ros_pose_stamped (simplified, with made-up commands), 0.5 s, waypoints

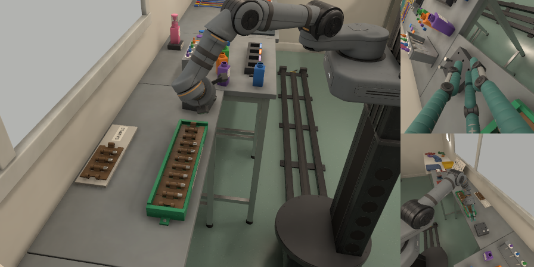R 543 63 87, -8 -82 -57, -97 19 -13, 19. Base. Camera 380 1144 721, 14 -79 -59, -98 -18 0
pose: {position: {x: 0.5430, y: 0.0625, z: 0.0875}, orientation: {x: 0.540, y: -0.703, z: 0.337, w: 0.317}}
gripper: {position: 0.0194}
base: {forward: 0.0000, left: 0.0000, turn_left: 0.000}

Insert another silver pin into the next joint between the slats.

pose: {position: {x: 0.5584, y: 0.0078, z: 0.0966}, orientation: {x: 0.431, y: -0.869, z: 0.105, w: 0.218}}
